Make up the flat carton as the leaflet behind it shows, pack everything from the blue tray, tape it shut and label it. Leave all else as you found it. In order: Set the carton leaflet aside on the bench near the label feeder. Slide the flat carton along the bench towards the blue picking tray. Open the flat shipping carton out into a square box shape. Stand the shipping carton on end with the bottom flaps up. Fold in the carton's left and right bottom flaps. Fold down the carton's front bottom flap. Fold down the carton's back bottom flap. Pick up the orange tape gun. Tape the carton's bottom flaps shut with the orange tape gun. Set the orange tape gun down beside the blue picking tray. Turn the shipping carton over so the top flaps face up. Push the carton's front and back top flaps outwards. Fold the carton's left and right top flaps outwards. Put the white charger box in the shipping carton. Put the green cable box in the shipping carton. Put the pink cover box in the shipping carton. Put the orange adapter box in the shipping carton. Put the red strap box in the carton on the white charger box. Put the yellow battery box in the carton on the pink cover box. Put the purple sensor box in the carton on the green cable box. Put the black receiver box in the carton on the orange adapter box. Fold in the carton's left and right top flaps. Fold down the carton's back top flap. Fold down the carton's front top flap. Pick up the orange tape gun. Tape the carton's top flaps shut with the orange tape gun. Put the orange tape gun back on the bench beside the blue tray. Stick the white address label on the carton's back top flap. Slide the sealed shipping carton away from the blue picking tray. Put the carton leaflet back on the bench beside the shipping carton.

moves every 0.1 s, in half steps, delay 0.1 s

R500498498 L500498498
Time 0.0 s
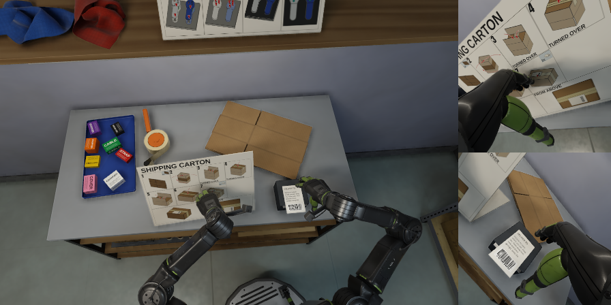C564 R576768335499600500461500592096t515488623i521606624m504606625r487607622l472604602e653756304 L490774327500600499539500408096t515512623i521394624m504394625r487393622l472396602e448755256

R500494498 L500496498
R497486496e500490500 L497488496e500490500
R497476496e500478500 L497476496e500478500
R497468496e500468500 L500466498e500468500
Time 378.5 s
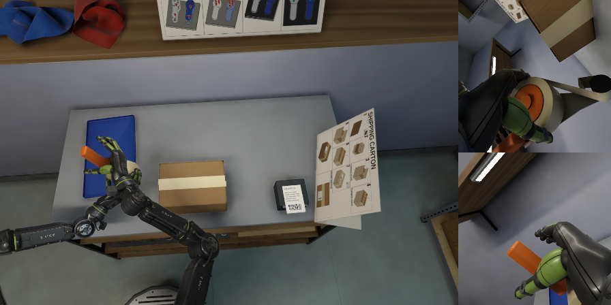C564 R399723357407512535531475592096t515487623i521605624m504606625r487607622l472603603e490771289 L404762357496502600400505496096t514508623i521391621m505390624r487393621l472397603e320725279

hold
hold
hold
hold
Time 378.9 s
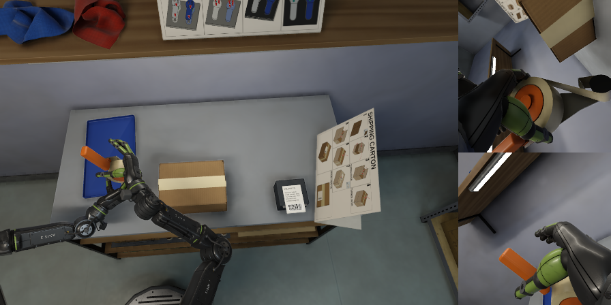C564 R402723356407512534531475592096t515487623i521605624m504606625r487607622l472603603e492771288 L404762357496502600400505496096t514508623i521391621m505390624r487393621l472397603e320725279

hold
hold
R501490496e500494500 L499488496e502490500
R500478498e500480500 L500476498e502476500
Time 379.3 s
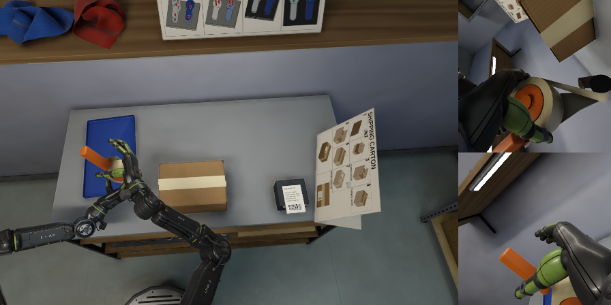C564 R402722356407512534531475592096t515487623i521605624m504606625r487607622l472603603e492770288 L404761357496502600400505496096t514508623i521391621m505390624r487393621l472397603e321724279

R500462498e498466500 L500460498e502464500
R499450496e498456502 L500448498t496469502i500512503m500517502e500456498
R499450496e498456502 L499448496e498456498
R499454496e498458500 L499452496e500458500
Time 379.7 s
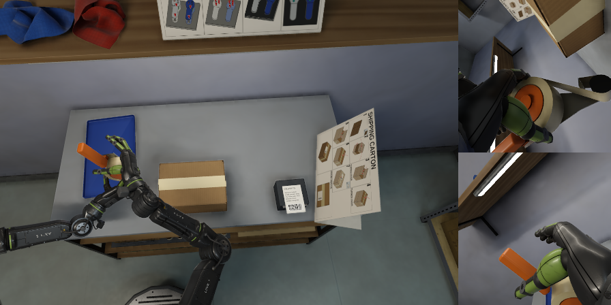C564 R402714356407512534531475592096t515487623i521605624m504606625r487607622l472603603e492762288 L404753357496502600400505496096t514508623i521391621m505390624r487393621l472397603e321715279

R500454498e498458500 L500452498e500458500
R500458498e500460500 L500456498e500460500
R499460496e500462500 L500458498e500464502
R501458496e500460500 L499456496e500462502
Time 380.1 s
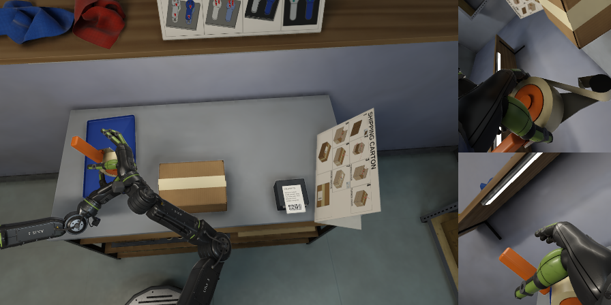C564 R402704356407512534531475592096t515487623i521605624m504606625r487607622l472603603e492753288 L404743357496502600400505496096t515508623i522391620m505390624r488393621l472397603e320706279

R501454496e500458500 L499454496e500460500
R499458496e500460500 L501458496e502462502
R499468496e500468498 L502468498e503468504
R500484498e499482496 L500480498e503480504
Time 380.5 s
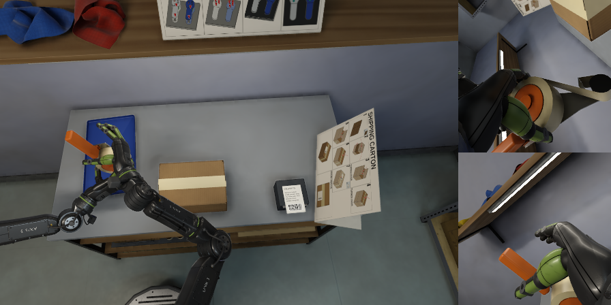C564 R402696356407512534531475592096t515487623i521605624m504606625r487607622l472603603e492744288 L404735357496502600400505496096t514508623i521391620m505390624r488393621l472397603e321697279

R500494498e500494498
hold
L499496496
hold
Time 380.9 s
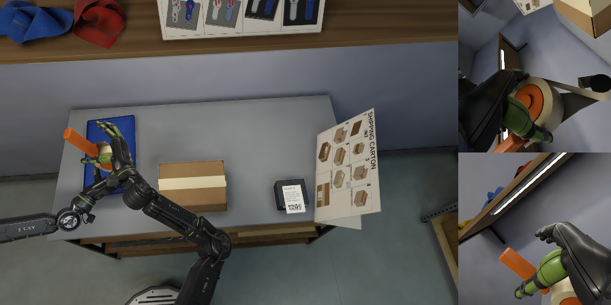C564 R402695356407512534531475592096t515487623i521605624m504606625r487607622l472603603e492743288 L404734357496502600400505496096t515508623i522391620m505390624r488393621l472397603e321697279

Lt495470502m500518502r502511503
R520506485502504488500 L473500512496490499500
R550520469501506467500 L430508536489472495500
R568528456501508453500 L400512549485460494500t496471502r501513503e489494492
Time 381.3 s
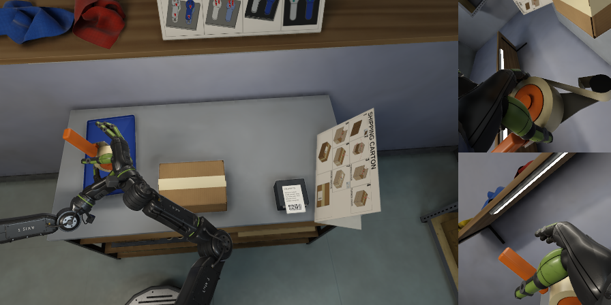C564 R405697354409518536531472591096t515487623i521605624m504606625r487607622l472603603e499741286 L400735359490504599401506490096t514508623i522391620m505390624r488393622l472397603e319697278

R572528453501508449500 L392516548483458494500e480504491
R570530454501508447500 L391518540481460495500
R568532454501508447500 L387520530477460495500
R566532454501508449500e557458464 L384520521475462495500e475502483
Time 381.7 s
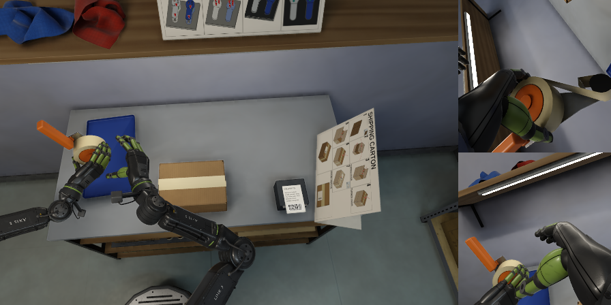C564 R421706345424550542524461589096t515487623i521605624m504606625r487607622l472603603e515732279 L375741369461519590409506460096t515508623i522391620m505390624r488393622l472397603e315696276

R566532454501508449500 L383520513473464494500e473502482
R566532454501508449500 L383522502469466494500e471504480
R566532454501508449500 L384520494469466494500e473496478
R566534456501508449500 L384524482467468493500e470502476
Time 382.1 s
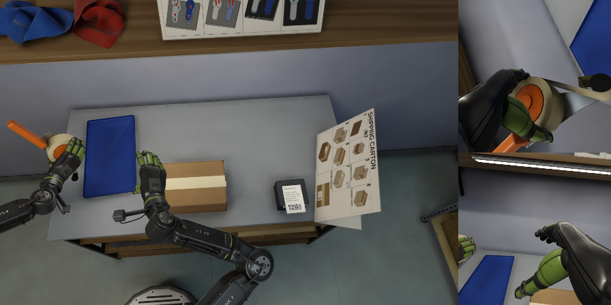C564 R439716335455576548512452587096t515487623i521605624m504606625r487607622l472603603e525724270 L345748370438541567425496434096t515508623i522391620m505390624r488393622l472397603e308697271

R565534456501508449500 L387522474464470491500e468500472
R564534454501508449500 L390524463462474487500e465504469
R565536456501508449500 L393526455460476486500e465506467
R548528467499508462500 L397528444459478482500e467506464
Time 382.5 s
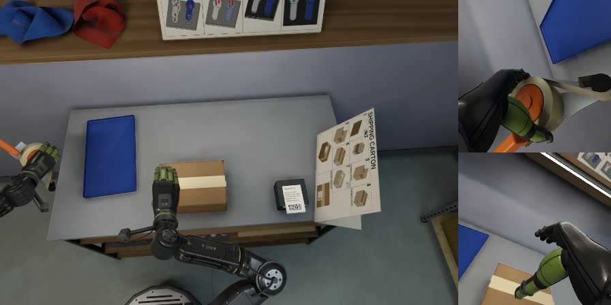C564 R453723327485585550500449586096t515487623i521605624m504606625r487607622l472603603e532721262 L323754364432560542438483423096t515508623i522391620m505390624r488393622l472397603e300698263

R520508485 L402526435460482477500e466506462
R503500495499500496500 L407532428462484475500e464512459
L412534422464486471500
L417536417467490464500
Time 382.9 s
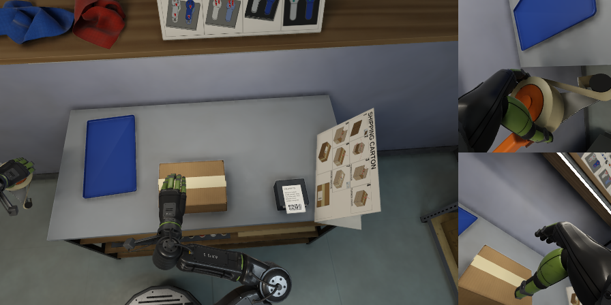C564 R458726324498586550495450586096t515487623i521605624m504606625r487607622l472603603e532720261 L299763346443582509444469423096t515508623i522391620m505390624r488393622l472397603e291700254

L423538412472492460500
L425542410480494456500
L425546410489496451500
L423550414503498449500
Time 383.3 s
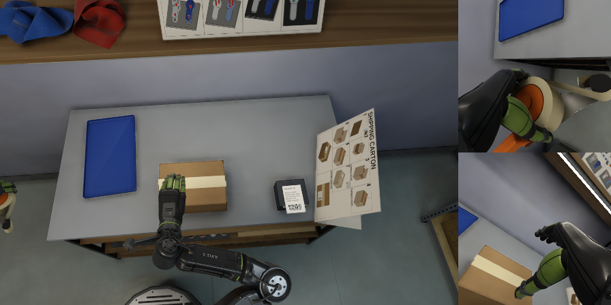C564 R458726324497586550495450586096t515487623i521605624m504606625r487607622l472603603e532720261 L285773329469595493439475425096t515508623i521391620m505390624r488393622l472397603e282710239

L422552422515500449500
L442536446517500463500
L475512477
L502494500504500497500t496471503i500510504m500519503r502514503
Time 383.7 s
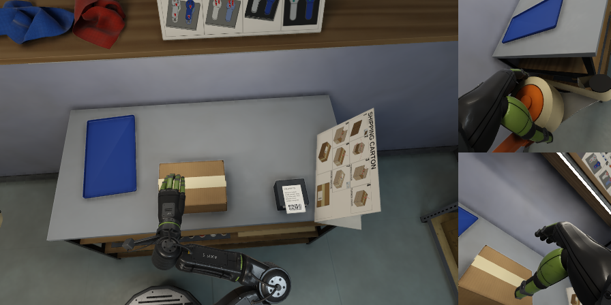C564 R457726324497586550495450586096t515487623i521605624m504606625r487607622l472603603e532720261 L271783315500600502436502423096t515508623i521391620m505390624r488393622l472397603e279718230

L508492503
L506494499500500502500
Lt497470503m500517502r502512503
hold
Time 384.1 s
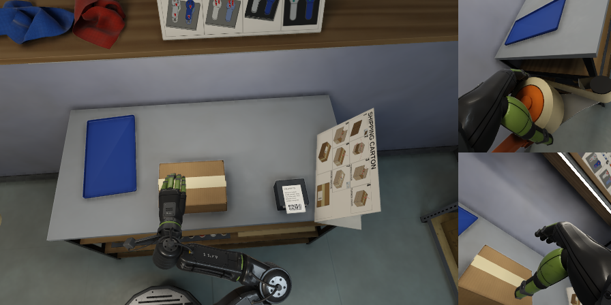C564 R458726324497586550495450586096t515487623i521605624m504606625r487607622l472603603e532720261 L272783315500600502436502423096t514511623i521391621m504392625r488395622l472397603e279718230

hold
B500500499
B502499493
B506496483
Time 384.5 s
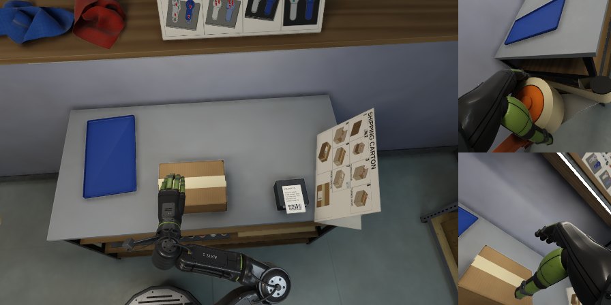C564 R458726324498586550496450586096t515487623i521605624m504606625r487607622l472603603e533720260 L272783316500600502436502424096t514510623i521391621m504391625r488394622l472397603e279718231

B511494471
Lt498469503i499509502 B515491460
B519489450
B521487442
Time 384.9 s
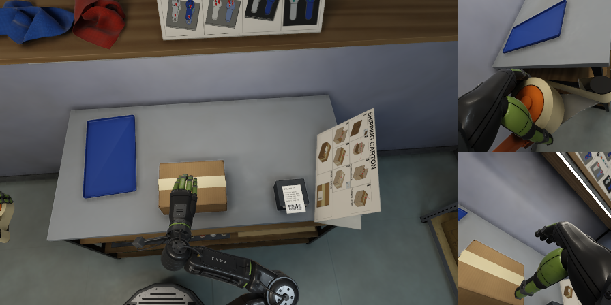C564 R472726324503586550504450586096t515487623i521605624m504606625r487607622l472603603e542720252 L286783334500600502428502430096t514510623i521392621m504391625r488394622l472397603e287718252

B523486434
B525484429
B527483425
B527482423
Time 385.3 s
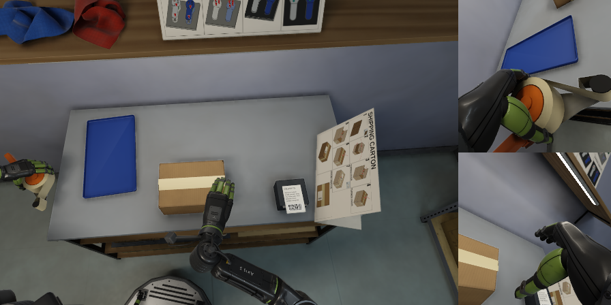C564 R502726320513586549522450584096t515487623i521605624m504606625r487607622l472603603e556720234 L322783368501600502416502446096t514510623i521392621m504391625r488394622l472397603e306718289

B527482422
B527483424
B526484428
B524485433
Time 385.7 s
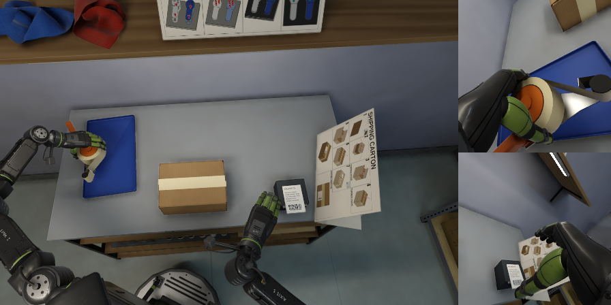C564 R538726306525586544543450575096t515487623i521605624m504606625r487607622l472603603e566720212 L376783398501600502405501470096t514510623i521392621m504391625r488394622l472397603e336718322

B522486439
B519488447
B515491456
B512493466
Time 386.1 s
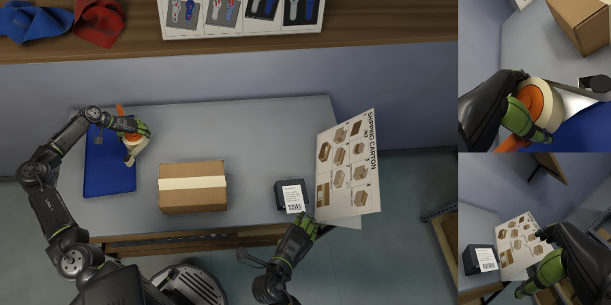C564 R558726292532586539554450567096t515487623i521605624m504606625r487607622l472603603e570720195 L414783410501600501401501486096t514510623i521392621m504391625r488394622l472397603e361718342

B508495478
B504498490
Li500508503m499517501r501513502
hold
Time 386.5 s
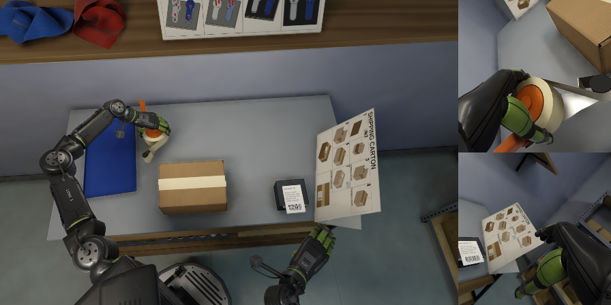C564 R562726288533586538557450565096t515487623i521605624m504606625r487607622l472603603e571720191 L424783412501600501400501490096t514510623i521392621m504391625r487394622l472397603e368718346

hold
hold
hold
hold
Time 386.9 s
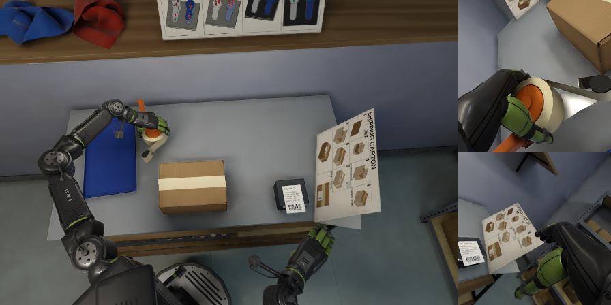C564 R562726289533586538557450565096t515487623i521605624m504606625r487607622l472603603e571720191 L423783412501600501400502490096t515509623i521391621m504391625r487394622l472397603e368718346

hold
hold
hold
hold
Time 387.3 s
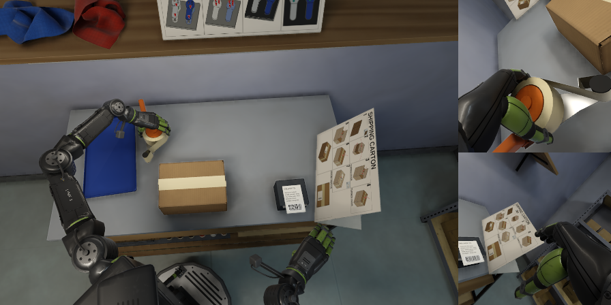C564 R562726289533586538557450565096t515487623i521605624m504606625r487607622l472603603e571720191 L423783412501600501400502490096t515509623i521391621m504391625r487394622l472397603e368718346

hold
hold
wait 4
L501526492500498500500
L500558486502496500500
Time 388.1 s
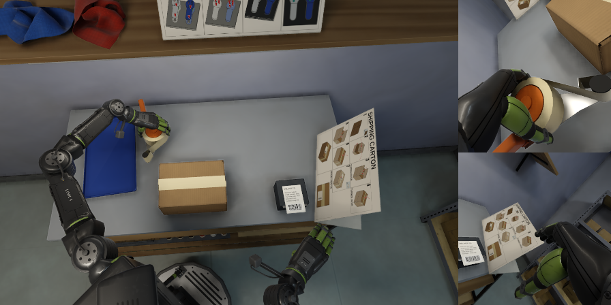C564 R562726288533586538557450565096t515487623i521605624m504606625r487607622l472603603e571720191 L423788411501600501401502489096t515509623i521391621m503391625r487394622l472397603e369718346

L498568484502496500500
L498556488502496500500t496470503m501518502
L499540492
L499524496500498500500
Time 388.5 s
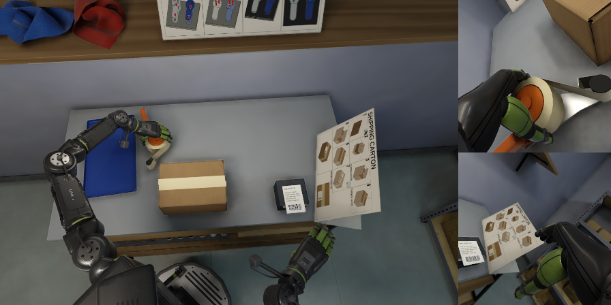C564 R562726289533586538557450565096t515487623i521605624m504606625r487607622l472603603e571720191 L423800410502600502401502487096t514510623i521391621m504391625r487394622l472397603e369722346

L502508498
hold
hold
hold
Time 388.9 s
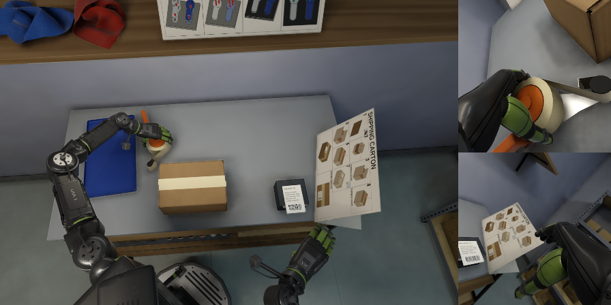C564 R562726288533586538557450565096t515487623i521605624m504606625r487607622l472603603e571720191 L423801410501600502401502487096t514510623i521391621m504391625r487394622l472397603e370723347

L498502498t497476503i500507502m500514502r502509502
Lt499491502i500503501m500505501r501504501l500499500
Lt500501500i500499500m500499500r500499500
Lt500503499i500497498m500497498r500497499l500498499
L497500496t500504499i500496497m500496497r500496498l500496497
Lt500512495i500484488m500486489r500488492l501490492
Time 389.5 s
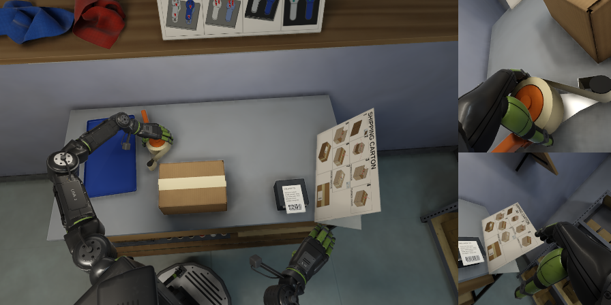C564 R562726288533586538557450565096t515487623i521605624m504606625r487607622l472603603e571720191 L423801410501600502401501487096t514513622i521388619m504388624r487391621l472395602e370723347

Lt502517490i500483488m500489492r501487491
Lt503512493i500489493m500494496r501491493
Lt501505496i500500501m500501500
Lt499501499i500506506
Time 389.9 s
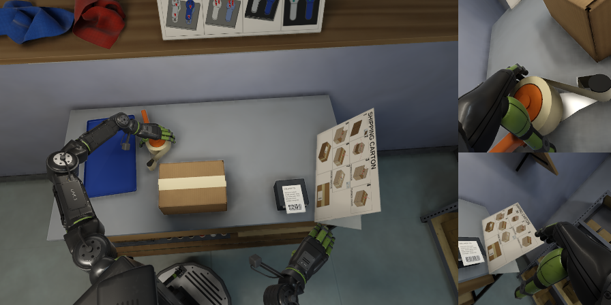C564 R562726289533586538557450565096t515487623i521605624m504606625r487607622l472603603e571720191 L423801410502600502401502487096t516527615i521372609m504378616r488379612l473389597e370723347

Lt499499500i500507506
Lr500500501
hold
hold
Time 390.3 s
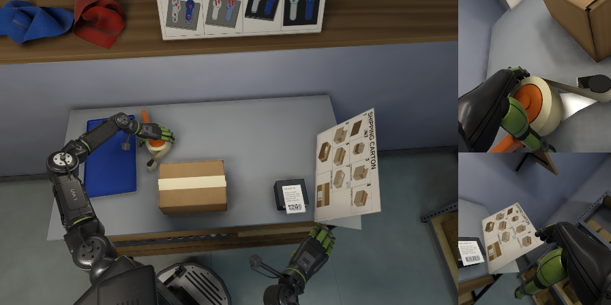C564 R562726289533586538557450565096t515487623i521605624m504606625r487607622l472603603e571720191 L423801410502600502401502487096t515527615i521380615m504379616r488379613l473389597e370723347

Ll499496497
hold
L502496498l499496497
Ll499496497
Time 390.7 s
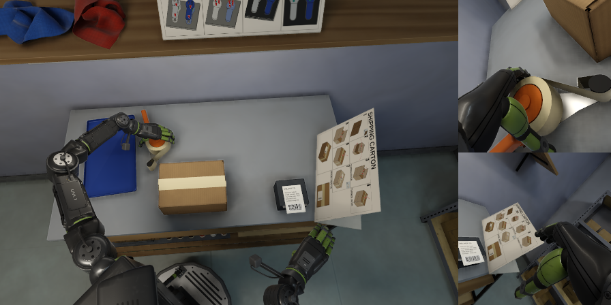C564 R562726288533586538557450565096t515487623i521605624m504606625r487607622l472603603e571720191 L423801410502600502401502487096t515526615i521380615m504379616r488379613l472385594e370723347

L502496498
L502496498
hold
R503498495t500507502i500496501m500497500r500496500l500497502 L502494498
R537486493512514496500t500517502i500485501m500488500r500488500l500490505 L500466498
R581472490525532490500 L499430496
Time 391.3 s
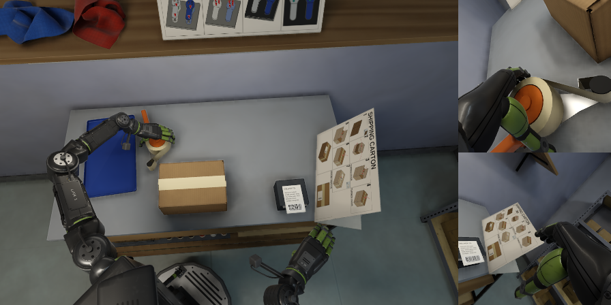C564 R565725288536585539559447561092t516494625i521600626m504602626r488602622l472599605e571721190 L423798410502600502401502487096t515526615i521380615m504379616r488379613l472384593e369722346

R602472481534538485500t499511500i500489500m500489500r500490499l500491504 L503414493498498500500
R605484471536534481500t499508499i500489500m500488500r500489500l500489502 L507418491496494499500
R594506462537526473500t499510499i500488500m500488500r500489500l500488501 L521434479485484496500
R578528453535516465500t500511500i500489500m500488500r500488500l500488500 L537452464473470496500e493486495
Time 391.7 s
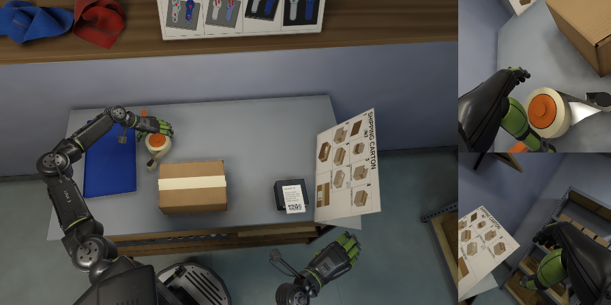C564 R586720285554570547563429532065t515507625i521585626m504589626r488590622l472587610e568725181 L425783409503600499402502483096t515526615i521380615m504379616r488379613l472384593e365718344

R545554447527500462500t500512500i500488500m500488500r500488500l500489500 L547466459469462494500e495488495
R512576446517486465500t500510500i500489500m500488500r500488500l500494500 L548472457469462494500e493492495
R483592450508474473500t500509500i500494500m500489500r500488500l500495500 L548474453467460495500
R464598457501468480500t500502500i500496500m500494500r500495500l500496500 L550472453465458493500
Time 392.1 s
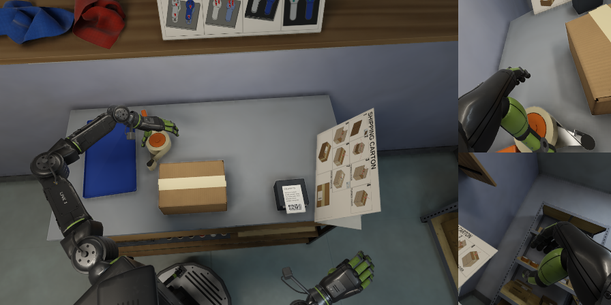C564 R594734274567545559542411520037t515520624i521571626m504574626r488575622l472575609e559724163 L435776399510597478410499457096t515526615i521380615m504379616r488379613l472384593e363716342

R452600460498466486500t500503500m500496500r500496500 L550472453463458493500
R450600463495468493500i500497499 L552474452463458493500
R448598463492470497500t501511498i500493499m500496499 L552472452465456493500
R446596461490470499500t501504499i500498499m500499499 L550472451465456493500
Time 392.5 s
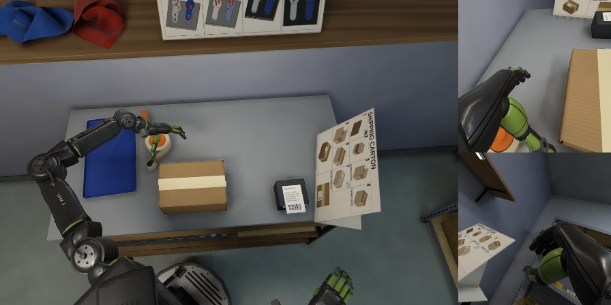C564 R582759266553542573527409532027t515525624i521567625m504568625r488569622l472571609e555722157 L448770387527586456431486429096t515526615i521380615m504379616r488379613l472384593e362716341

R446596461490472501500t501500500i500502500m500501500 L550474451465456493500
R446596463490472503500t500496501 L549474449463458493500
R460570473492480503500 L551474448463458493500
R482530486 L552474450465456493500
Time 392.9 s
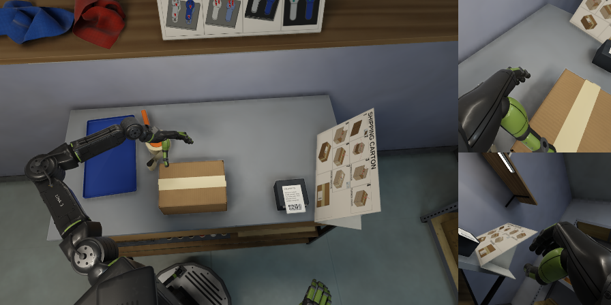C564 R571779258538548579521412543028t515526624i521568625m504569625r488569622l472571609e555724157 L460764376547571447455468417096t515526615i521380615m504379616r488379613l472384593e361716341

R495504497498498500500 L549474449465456493500
L549474449463456493500
L549474449463458493500e513486508
L549474447463458493500e520482511
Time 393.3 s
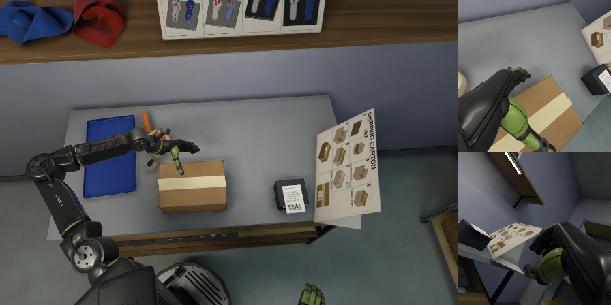C564 R570780258538549579521413544028t515525624i521568625m504569625r488569622l472571609e555724157 L471759366565556448477450417096t515526615i521380615m504379616r488379613l472384593e363714342

R500498500 L551474446463456493500
L551476446463456493500
L537480460473468494500
L514490482488484498500
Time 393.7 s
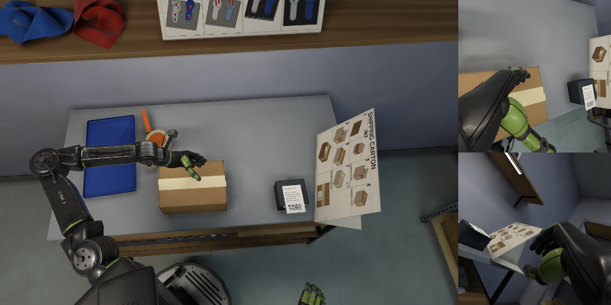C564 R571779258538549579521413544028t515525624i521568625m504569625r488569622l472571609e555724157 L483752354583539459499429430096t515526615i521380615m504379616r488379613l472384593e368711345

hold
hold
L498500500
hold
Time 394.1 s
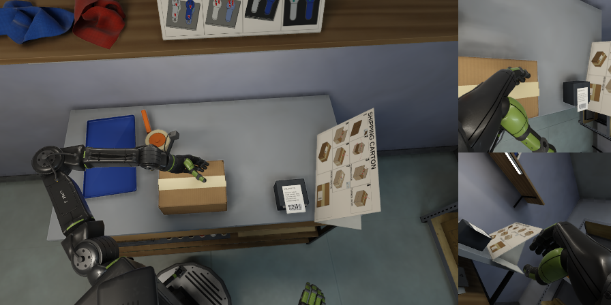C564 R570779258538549579521413544028t515525624i521568625m504569625r488569622l472571609e555724157 L483752354583539461501428431096t515526615i521380615m504379616r488379613l472384593e368711346

hold
R500500502
hold
hold
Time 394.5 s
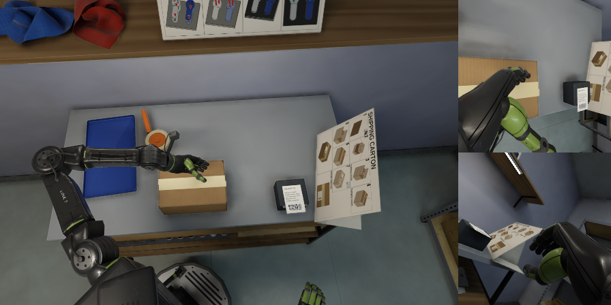C564 R571780258538549579521413544028t515525624i521568625m504569625r488569622l472571609e555724157 L484752354583539461501428431096t515526615i521380615m504379616r488379613l472384593e368711346

hold
B500498504
B502494514
B504489529
B505483543
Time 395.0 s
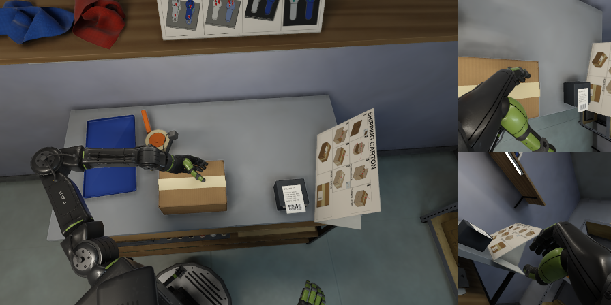C564 R571779263534548580519413545028t515525624i521568625m504569625r488569622l472571609e561724161 L480752355585538464504428431096t515526615i521380615m504379616r488379613l472384593e366711341

R504500497 B507479554
B508475563
B509473569
B510472572
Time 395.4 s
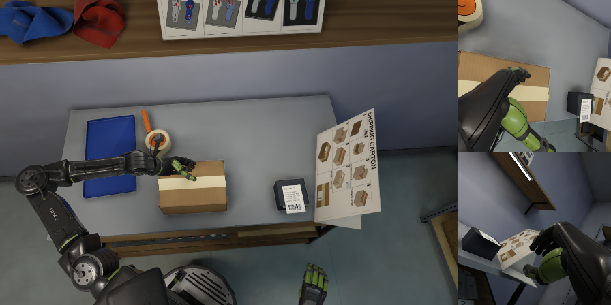C564 R575779281519549585510413547028t515525624i521568625m504569625r488569622l472571609e583724179 L468752355590539481516428433096t515526615i521380615m504379616r488379613l472384593e358711321

B510472572
B510473569
B509476562
B507479553
